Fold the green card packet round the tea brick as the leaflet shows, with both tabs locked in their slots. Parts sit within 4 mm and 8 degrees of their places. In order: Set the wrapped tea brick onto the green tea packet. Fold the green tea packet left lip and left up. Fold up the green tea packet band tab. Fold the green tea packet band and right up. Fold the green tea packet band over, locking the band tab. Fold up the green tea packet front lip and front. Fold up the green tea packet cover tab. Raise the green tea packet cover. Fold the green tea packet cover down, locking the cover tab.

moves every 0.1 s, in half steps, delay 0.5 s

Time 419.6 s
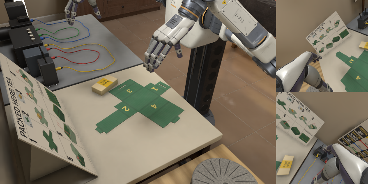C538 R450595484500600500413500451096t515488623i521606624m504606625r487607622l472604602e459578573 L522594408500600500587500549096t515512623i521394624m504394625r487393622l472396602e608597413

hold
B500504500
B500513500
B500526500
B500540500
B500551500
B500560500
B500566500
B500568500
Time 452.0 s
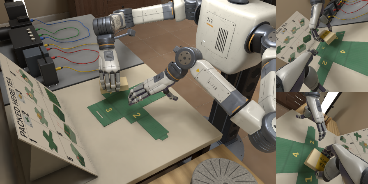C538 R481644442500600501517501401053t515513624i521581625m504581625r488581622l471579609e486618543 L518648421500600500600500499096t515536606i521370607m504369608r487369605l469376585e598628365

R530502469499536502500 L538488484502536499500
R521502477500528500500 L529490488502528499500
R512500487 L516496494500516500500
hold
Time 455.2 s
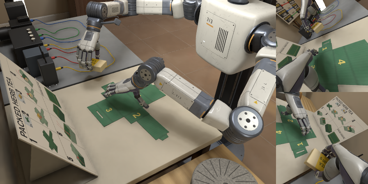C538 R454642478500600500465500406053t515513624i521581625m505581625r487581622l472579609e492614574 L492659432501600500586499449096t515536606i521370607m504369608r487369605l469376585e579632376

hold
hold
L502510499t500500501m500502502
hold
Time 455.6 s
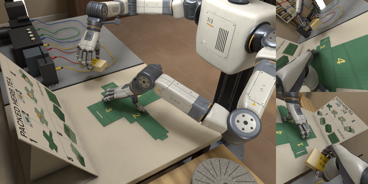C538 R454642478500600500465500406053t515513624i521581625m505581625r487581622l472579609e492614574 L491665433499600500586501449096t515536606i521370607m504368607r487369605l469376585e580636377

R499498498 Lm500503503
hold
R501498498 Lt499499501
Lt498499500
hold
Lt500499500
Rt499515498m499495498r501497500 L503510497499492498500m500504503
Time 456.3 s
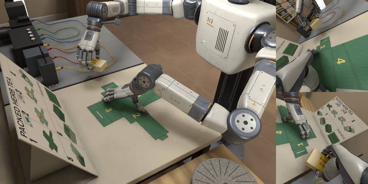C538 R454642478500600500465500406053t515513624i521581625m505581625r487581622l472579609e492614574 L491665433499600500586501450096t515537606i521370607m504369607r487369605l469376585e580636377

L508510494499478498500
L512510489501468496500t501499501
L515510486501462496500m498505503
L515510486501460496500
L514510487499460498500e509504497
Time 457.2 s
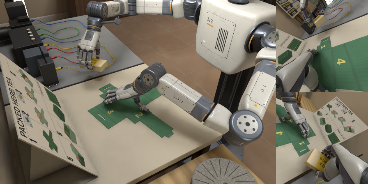C538 R455642478500600500465500406053t515513624i521581625m504581624r488581622l472579609e492614574 L492665432499600501593502464096t514536606i521370607m506368608r487369605l469376585e581637377

L512512489499466498500
Lt502499501
hold
Lt503499501
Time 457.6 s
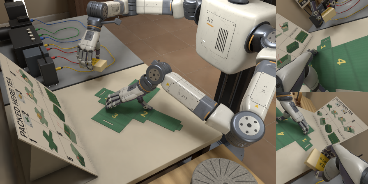C538 R454642478500600500465500406053t515513624i521581625m504581624r488581622l472579609e492614574 L495665430498600500599502488096t514537606i521370607m505369608r487369605l469376585e583637376

Lm497505503
R501500496 L502508499
R517502478 L502490499
R535502452 L505470497
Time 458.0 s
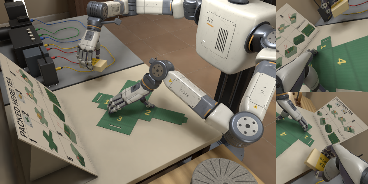C538 R455642478500600500465500406053t515513624i521581625m504581624r488581622l472579609e492614574 L496665428498600500600502508096t515536606i521370607m504369608r487369605l469376585e582639377

R557504427e483500458 L519448493501506498500
R567504414 L536436486501514498500t499500499m502498499
R577504408 L556442479500526500500t498501499m502496498
R578504404 L571458473500534500500
R578504404500498500500 L577468471502538501500
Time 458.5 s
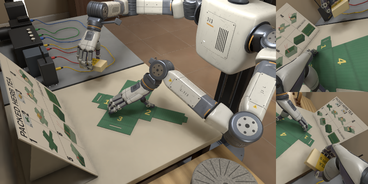C538 R455642477500600500465500406053t515513624i521581625m504581624r488581622l472579609e492614573 L496665428499600499600501508096t516536606i521370607m503371609r487369605l469376585e582638377

R576504404 L577470471502540499500
R575504408t498515498m501495500e488500413 L577468471501540498500
R569504414 L577470473501540498500
R560504426 L573470474500536500500
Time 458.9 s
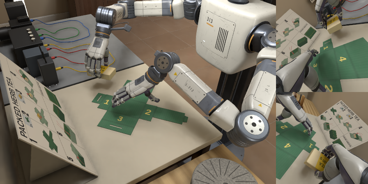C538 R467643462500600500465500406053t515513624i521581625m504581624r488581622l472579609e488615563 L502654426500600499600500500096t516536606i521370607m503372610r487369605l469376585e585634373

R549502439 L568474474500534500500
R536502454 L556478479501528498500
R526502468 L544484486501522498500
R513502483 L523490492501512498500
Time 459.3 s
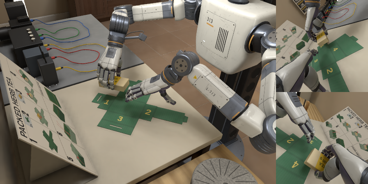C538 R481644444500600500466500406053t515513624i521581625m504581625r488581622l472579609e485616547 L516649421500600500597500475096t515536606i521370607m504370609r487369605l469376585e599630365

R506500493498498499500
hold
L500500500
hold
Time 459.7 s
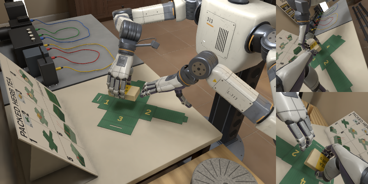C538 R491644432500600500466500406053t514513624i521581625m504581625r488581622l472579609e485616535 L529643416499600499589500454096t515537606i521370607m504370609r487369605l469376585e613626361

R500500500
R500504500
R500526500
R501548502502498501500
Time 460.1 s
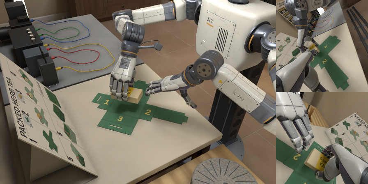C538 R493645430500600500467500406053t514513624i521581625m504581625r488581622l472579609e485617532 L532642415500600500586500449096t515537606i521370607m504370609r487369605l469376585e616625360

R501562502t500515498m500495499l499500500
R500556500
R500544500
R500530500
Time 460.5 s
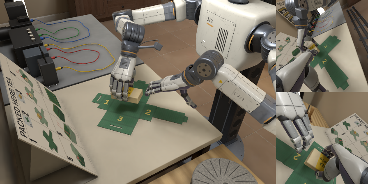C538 R493645430500600500467500406053t514513624i521581625m504581625r488581622l472579609e486617532 L532642415500600500586500449096t515537606i521370607m504370609r487369605l469376585e616625360

hold
hold
hold
hold
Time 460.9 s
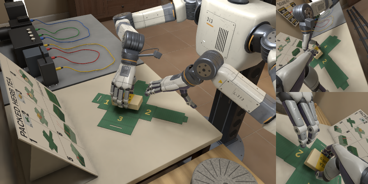C538 R493655430500600501468501405053t514513624i521581625m504581625r488581622l472579609e486622533 L532642415500600500586500450096t515537606i521370607m504370609r487369605l469376585e616625360

Rt500515498l501499500
R500502500t500508499i500496500m500498499r500499500
Rt499500500i500499500m500499500r500499500l499500500
Rt500498500i500502500m500502500r500502500l499502500
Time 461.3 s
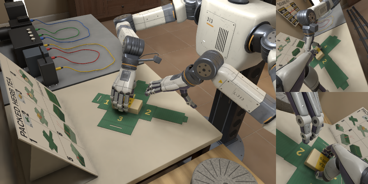C538 R493658430500600500468500405053t515513624i521581625m504581625r488581622l471579609e487624534 L532642415500600500586500450096t515537606i521370607m504370609r487369605l469376585e616625360

Rt500496500i500504500m500504500r500505500l500503500
Rt500490500i500511500m500511500r500511500l500513499
Rt500490500r500510500l501514498
Rt500493500l501510499
Rt500498500
hold
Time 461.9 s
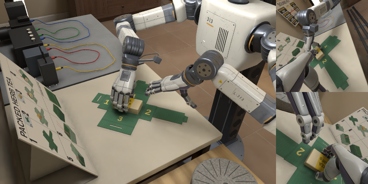C538 R493658430500600500468500405056t515511624i521582625m504582625r488581622l471580609e487624534 L532642415500600500586500450096t515537606i521370607m504370609r487369605l469376585e616625360

hold
R500492500
R500476500e496484501
R494454505500498500500e493470504
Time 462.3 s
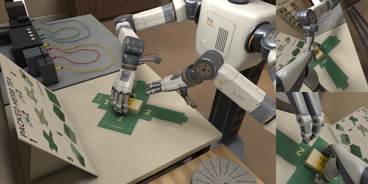C538 R493658430500600500468500405077t515501624i521592625m504592625r488593622l472594607e487624534 L532642415500600500586500450096t515537606i521370607m504370609r487369605l469376585e616625360

R482438511500494500500
R460442524500486500500
R436462539500474500500
R416484550500466500500
R408492556498462499500
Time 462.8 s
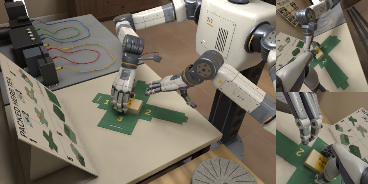C538 R493656430500600500468500405077t514501624i521592625m504593625r488593622l472594607e487623534 L532642415500600500586500450096t515537606i521370607m504370609r487369605l469376585e616625360

R408494556498462499500
R409496554500462500500
R408496556500462500500
R411496553500462500500
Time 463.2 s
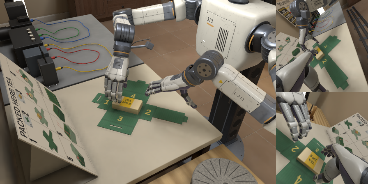C538 R485647435500600501479500402077t515501624i521593625m504593625r488593622l472594607e485617538 L532642415500600500586500450096t515537606i521370607m504370609r487369605l469376585e616624360

R418496551500464500500
R426496545499468502500
R439496536501472502500
R452498529502478501500
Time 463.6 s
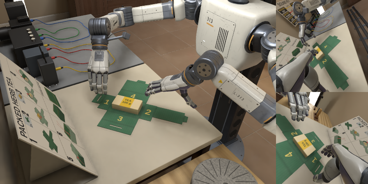C538 R468646445500600500503500400077t515501624i521593625m504593625r488593622l472594607e486617546 L532642415500600500586500450096t515537606i521370607m504370609r487369605l469376585e616624360

R467498521502484501500
R482500511
hold
hold
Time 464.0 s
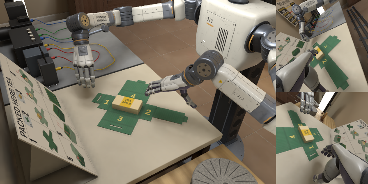C538 R453645455500600499525499403077t515501624i521593625m504593625r488593622l472594607e485616545 L532642415500600500586500450096t515537606i521370607m504370609r487369605l469376585e616624360

hold
hold
Lt517488508i501498499m500498500
Lt547462510i503494496m501493500r499497499l499499499
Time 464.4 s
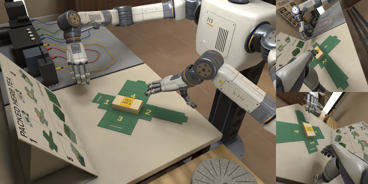C538 R447645458500600500534500406077t515501624i521593625m504593625r488593622l472594607e485615541 L532642415500600500586500450096t515537606i521370607m504370609r487369605l469376585e616624360

Lt564428498i504493495m501483497r498494498l497500499
Lt549403475i504491493m501480494r496489495l493499499
Lt505400460m500488496r496490494l492501500
Lt478428467m500497499l494501501
Lt474462480i501498498m500498499r499499499
Lt486490497i501503503m500507507r500502503l499501501
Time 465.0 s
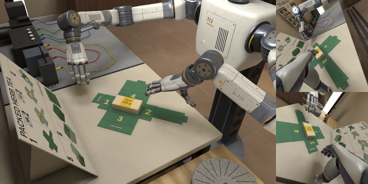C538 R447645458500600500534500406077t515501624i521593625m504593625r488593622l472594607e485615541 L532642415500600500586500450096t534525614i522367605m504367609r487368604l469376584e616624360

Lt491505510i502509509m500548523r501524517l500509509
Lt488514518i502522518m500598505r505579516l506547520
Lt479519517i502527519m501600457r507602476l515580498
Lt476516511m502560439r506575442l516573463
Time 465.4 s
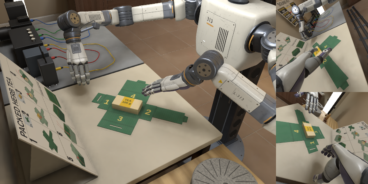C538 R447645458500600500534500406077t515501624i521593625m504593625r488593622l472594607e485615541 L532642415500600500586500450042t575410580i526359599m504349604r483356598l461376584e616624360

Lt484510505i500511506l518536454
Lt493504500i500505502l506505469
Lt499502501m500500496l499500489
Rt501501500 Lt500501500r500500498
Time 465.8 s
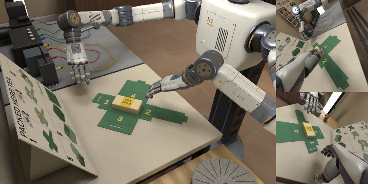C538 R447645458500600500534500406077t515501624i521593625m504593625r488593622l472594607e485615541 L532642415500600500586500450006t556405584i528368608m504400626r484387618l462391597e616624360

Rt517510502i500509498m500504501 Lt500501500l500500498
Rt544532495i502523493m500517500r499510499l499502499
Rt556558479i504537483m500539493r498524495l496507497
Rt538575460i505538477m500547484r496543482l492519489
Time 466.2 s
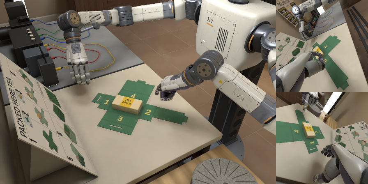C538 R447645458500600500534500406077t515501624i521593625m504593625r488593622l472594607e485615541 L532642415500600500586500450000t533421595i529389621m506460566r490462561l478463559e616624360

Rt498575454i503523484m500540479r496536482l490523482
Rt484547469m500522484
Rt482522486i501506494m500505495r499509492l495511489
Rt492504500i501501499m500492507
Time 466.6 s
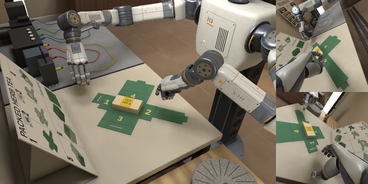C538 R447645458500600500534500406074t534511626i522602623m504598626r488595622l472595607e485615541 L532642415500600500586500450000t533421595i529390621m506460564r490462559l478463555e616624360

Rt495493510i502493507m500448522r501478514l499496502
Rt490485516i502478517m501403499r504422514l506456518
Rt481480516i502474518m501405457r507398475l515422498
Rt480484509i501480512m501443442r506426441l516427463
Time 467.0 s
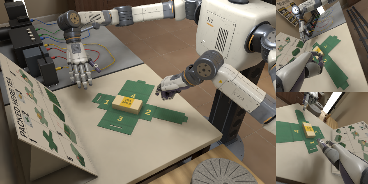C538 R447645458500600500534500406031t565598577i526638603m504650606r483638604l463616593e485615541 L532642415500600500586500450000t533421595i529390621m506460564r490462559l478463554e616624360

Rt485492504i500489506l519464450
Rt494497499i500495502m500499487l507494471
Rt498497500m500500493l500500491
R500502500t500497501m500501495r500500498l500500498 L496502501
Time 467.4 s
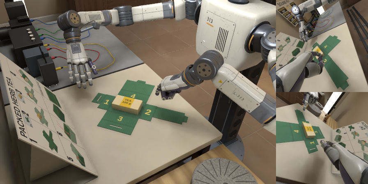C538 R447645458500600500534500406003t554595585i528632609m504596627r484611618l462608597e485615541 L532642415500600500586500450000t533421595i529390621m506460564r490462559l478463554e616624360

R496516501496494499500t500498501 L477508506
R489532501494488498500l500500498 L453516511
R485546502493482496500 L430524517
R483550501491480495500 L418528522500498500500
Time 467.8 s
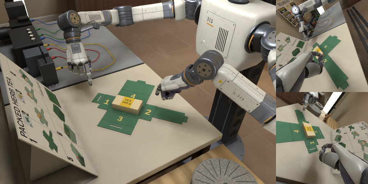C538 R447645458500600500534500406000t533581594i529611621m505539569r490537560l478537558e485615541 L532642415500600500586500450000t533421595i529390621m506460564r490462559l478463554e616624360

R485548500491480495500l500501499 L423526521
R487546500493482496500 L430524519
R489538501495484496500 L442518514
R490534499494486498500 L453518511
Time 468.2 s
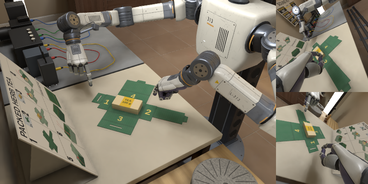C538 R446647458500600498537498407000t533578594i529610621m505540564r490537559l478537556e485616540 L529643416500600500586500450000t533421595i529390621m506460564r490462559l478463554e612626361

R494532500 L471518506
R498530499 L489524503e497506503
R502524501e500504500 L499528502e507506496
R504514499 L502528501e511510499
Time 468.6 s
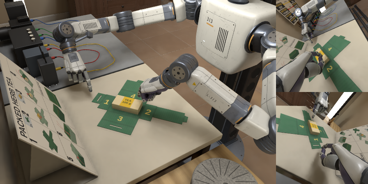C538 R443656458504600493548492413000t533578594i529610621m505540564r490537559l478537555e486619535 L514648420501600500587499450000t533421595i529390621m506460564r490462559l478463554e599629365

R505506497 L500530500e510514501
R509504497 L500532500
R512502495 L500532500
R514504494
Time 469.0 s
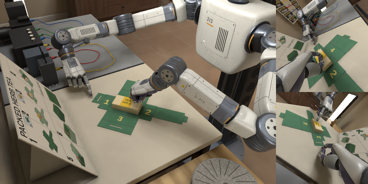C538 R442662458506599491553489416000t533578594i529610621m505540564r490537559l478538555e487621530 L508652421500600500587500450000t533421595i529390621m506460564r490462559l478463554e594631368

R512504495i500500501
R510504495i501500500 Li499503502
Ri502503499 Li499504502
Ri503503499 Li499505502
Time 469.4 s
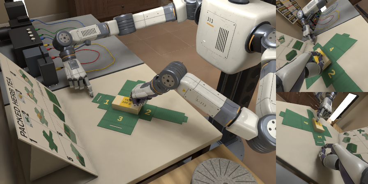C538 R444664458505599491553489416000t533578594i529610621m505540564r490537559l478538555e487621531 L508655421498600501587502450000t533421595i529389621m506460564r490462559l478463554e596633368

Ri504505498
Ri505506498 Li499507503
hold
R503504497i506507497 Li498507503
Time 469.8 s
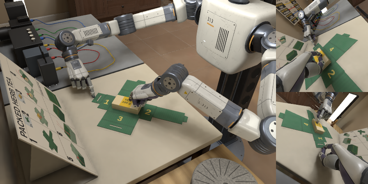C538 R446663457505599490553489416000t533578594i526607623m505540564r490537559l478538555e487623534 L508656421496600502587505450000t533421595i529387620m506460564r490462559l478463554e597634367

R505500497i506508497 Li498508503
R506496495i507508497
R503490497i508509496 Li498508503
R506486495i508509496 Li498509503
R506484495i508510496
R507484496i508511496
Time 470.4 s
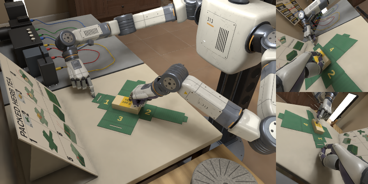C538 R446663457505599490552489415000t533578594i526605623m505540564r490537559l478538555e487623534 L508656422496600503587505450000t533421595i529388620m506460564r490462559l478463554e597634367

R510484495i509512495 Li498509504
R512486493i508510495 Li498510504
R513492491
R506500495i506507496 Li499509503
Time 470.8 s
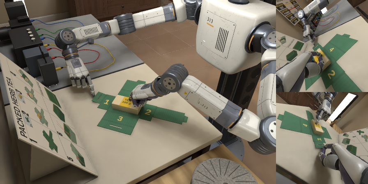C538 R446661457505599491552490415000t533578594i527606623m505540564r490537559l478538555e486622535 L508656422495600503587505450000t533421595i529388621m506460564r490462559l478463554e597634367

R487510500
R475520505i503501499
R473528507502498501500i500500499 Li499510503
R480534504i501498500
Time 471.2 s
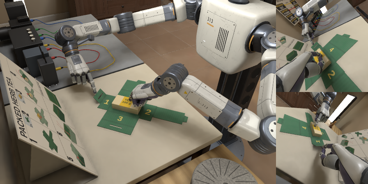C538 R447657457505599490552489415000t533578594i531613620m505540564r490537559l478538555e486621536 L508656422495600503587505450000t533421595i528389621m506460564r490462559l478463554e597634367

R489536501i498498501 Li498511504
R496530499i500497502 Li498512504
Ri499499501
Ri499499501 L501526498
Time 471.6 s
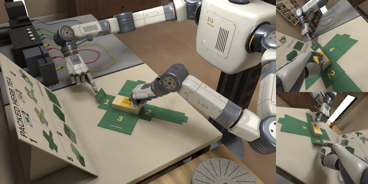C538 R446658457506599490553489416000t533578594i536619617m505540564r490537559l478538555e486621534 L508656422495600503587505450000t533421595i529388621m506460564r490462559l478463554e597634367

Ri499498501 Li498512504
Ri499497502
Ri499496502 Li498513504
R496504499i499498501
